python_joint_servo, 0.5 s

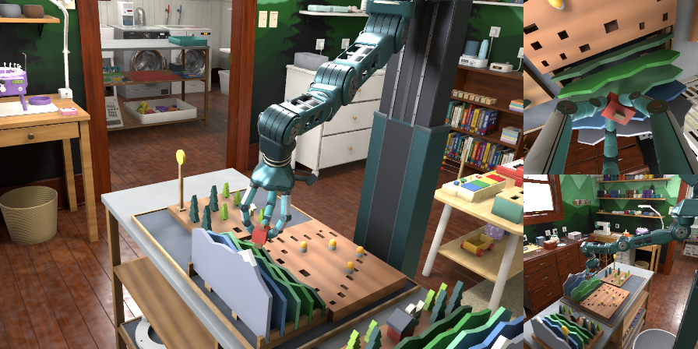R joints -22 67 21 -13 -112 -20, 624 199 160, 22 9 -97, 72 66 22, 24, tips 0 -14 151, 20 11 153, -21 12 153. Torso joints 692. Base. Camera 1149 875 645, -56 -74 -39, -81 58 6
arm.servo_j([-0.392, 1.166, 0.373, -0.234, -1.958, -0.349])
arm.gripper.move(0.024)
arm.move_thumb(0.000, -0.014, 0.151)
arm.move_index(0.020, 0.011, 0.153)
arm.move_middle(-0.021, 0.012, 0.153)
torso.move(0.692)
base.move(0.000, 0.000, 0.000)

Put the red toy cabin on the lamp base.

arm.servo_j([-0.523, 1.029, 0.523, -0.509, -1.963, -0.843])
arm.gripper.move(0.010)
arm.move_thumb(0.000, -0.004, 0.146)
arm.move_index(-0.004, 0.000, 0.140)
arm.move_middle(0.001, -0.001, 0.142)
